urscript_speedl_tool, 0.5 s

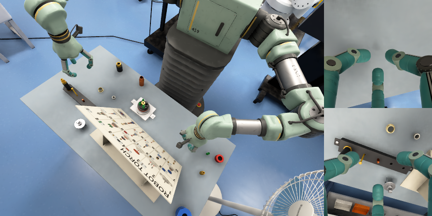R -288 544 425, 0 100 1, 69 1 -72, 59, tips 0 -38 147, 33 19 146, -33 19 146. L 212 685 157, -1 100 0, -86 -1 50, 25, tips 0 20 147, 18 -10 147, -18 -10 146. Base. Camera 744, 11 90 42, 99 -12 0

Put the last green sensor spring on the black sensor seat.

speedl(in_tool([-0.001, -0.002, 0.001, -0.01, 0.00, 0.00]), a=5) # right
rq_move(149) # right
set_thumb([0.000, 0.000, 0.000]) # right
set_index([0.000, 0.000, 0.000]) # right
set_middle([0.000, 0.000, 0.000]) # right
speedl(in_tool([0.000, 0.001, 0.000, 0.01, 0.00, 0.00]), a=5) # left
rq_move(211) # left
set_thumb([0.000, 0.000, 0.000]) # left
set_index([0.000, 0.000, 0.000]) # left
set_middle([0.000, 0.000, 0.000]) # left
set_base([0.031, -0.074, 0.253])
